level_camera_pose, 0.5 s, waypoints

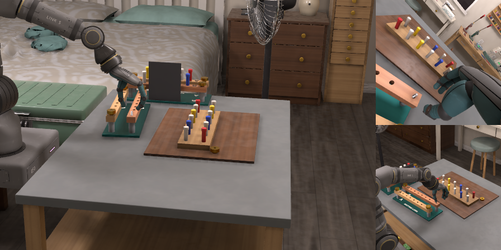R -150 558 1698, -1 100 1, 97 1 -23, 34, tips 13 16 104, 18 62 105, 3 63 105. Base. Camera 662, 1 34 94, 100 -2 0
R463640675499600501597501477034t500500500i500500500m500500500 B500500500

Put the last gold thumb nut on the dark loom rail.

R509640652499600501599501517034
